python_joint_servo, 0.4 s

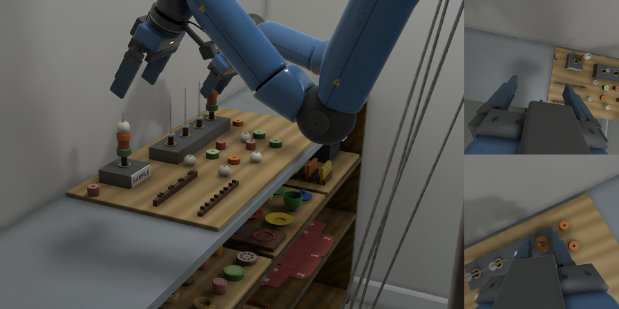R joints 30 10 89 2 -64 -3, 558 -481 128, 51 -26 -82, -45 -89 0, 42. L joints -12 13 122 0 -105 0, 549 118 308, 49 -10 -87, -21 -98 0, 94. Torso joints 803. Base. Camera 108 1289 651, 20 -91 -36, -97 -22 2
right.servo_j([0.519, 0.175, 1.560, 0.032, -1.126, -0.056])
right.gripper.move(0.042)
left.servo_j([-0.207, 0.228, 2.134, -0.002, -1.838, -0.004])
left.gripper.move(0.094)
torso.move(0.803)
base.move(0.000, 0.000, 0.000)

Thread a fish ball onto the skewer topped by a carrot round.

right.servo_j([0.522, 0.078, 1.661, 0.036, -1.146, -0.057])
right.gripper.move(0.037)
left.servo_j([-0.207, 0.227, 2.136, -0.002, -1.838, -0.004])
